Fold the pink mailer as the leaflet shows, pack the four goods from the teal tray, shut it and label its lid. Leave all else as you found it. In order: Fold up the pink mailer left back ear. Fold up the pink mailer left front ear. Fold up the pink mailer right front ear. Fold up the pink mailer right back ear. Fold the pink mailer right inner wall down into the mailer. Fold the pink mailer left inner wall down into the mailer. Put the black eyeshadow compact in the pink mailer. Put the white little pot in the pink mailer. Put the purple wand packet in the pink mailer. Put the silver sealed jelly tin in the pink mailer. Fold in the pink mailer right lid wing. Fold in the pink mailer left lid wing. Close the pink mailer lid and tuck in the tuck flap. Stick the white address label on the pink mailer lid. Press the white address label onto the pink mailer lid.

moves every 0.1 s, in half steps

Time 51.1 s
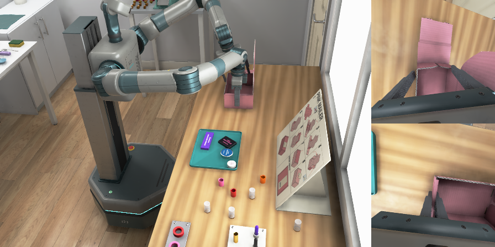C536 R540763646500600500517500599009e483686584 L545753696527596502596473508119e504667775

R497532499
R497538499
R497544499 L499496498
L497476499
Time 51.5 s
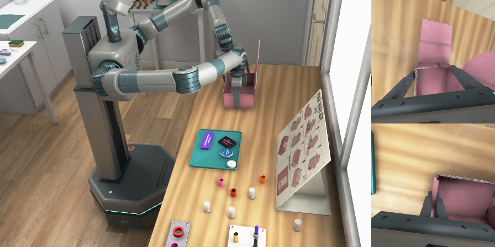C536 R540765646501600500517500599009e483687584 L545752697527596502596473508119e504667774

L496450500e486472503
L496424500
L496412500
R496526500 L497432499
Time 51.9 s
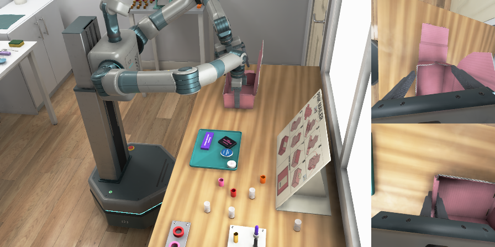C536 R540766646501600500517500599009e483687584 L544741697527596502596473508119e502662775

L500460500
hold
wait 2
L499498498
hold
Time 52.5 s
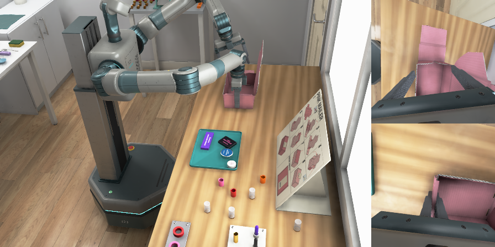C536 R540766646501600500517500599009e483687584 L544738697527596502596473508119e501660775

hold
hold
L499498498
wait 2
R496532500
R496538500 L499500498
R496544500
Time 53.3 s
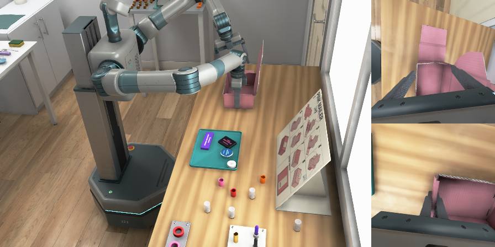C536 R540766646501600500517500599009e483688584 L544738697527596502596473508119e501660775

R496546500
hold
R496534500
hold
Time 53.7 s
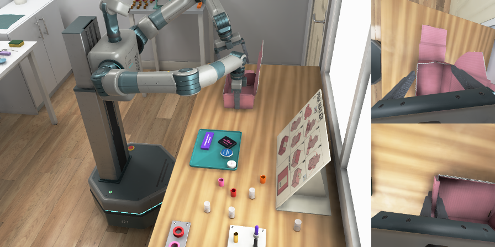C536 R540768646501600500517500598009e483689584 L544738696527596502596473508119e501660775

hold
R496520500 L486500478480486497460
R496506500 L473498455460474491460
R496504500 L460496439444464488460e488512551
L455492433437460487460e488514551
